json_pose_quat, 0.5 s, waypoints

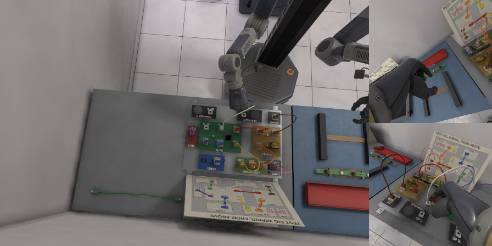R 563 -147 131, -6 41 -91, 93 35 9, 0, tips 15 36 124, 16 59 126, 7 45 63, -10 43 56, -22 42 51. L 510 223 287, 0 -1 -100, -95 -33 0, 17, tips 15 -24 124, 15 -69 125, 6 -44 74, -10 -41 66, -22 -39 60. Base. Camera 972 -301 1206, -23 -7 -97, -33 94 1
{"right": {"position": [0.563, -0.147, 0.131], "rotation": [0.143, -0.550, -0.808, -0.156], "gripper": 0.000, "thumb": [0.015, 0.036, 0.124], "index": [0.016, 0.059, 0.126], "middle": [0.007, 0.045, 0.063], "ring": [-0.010, 0.043, 0.056], "little": [-0.022, 0.042, 0.051]}, "left": {"position": [0.510, 0.223, 0.287], "rotation": [0.003, 0.814, -0.580, 0.001], "gripper": 0.017, "thumb": [0.015, -0.024, 0.124], "index": [0.015, -0.069, 0.125], "middle": [0.006, -0.044, 0.074], "ring": [-0.010, -0.041, 0.066], "little": [-0.022, -0.039, 0.060]}, "base": [0.000, 0.000, 0.000]}

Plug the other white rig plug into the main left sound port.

{"right": {"position": [0.560, -0.142, 0.106], "rotation": [0.264, -0.575, -0.740, -0.229], "thumb": [0.016, 0.046, 0.121], "index": [0.018, 0.049, 0.122], "little": [-0.021, 0.042, 0.052]}, "left": {"thumb": [0.014, -0.024, 0.124], "ring": [-0.010, -0.041, 0.065]}}
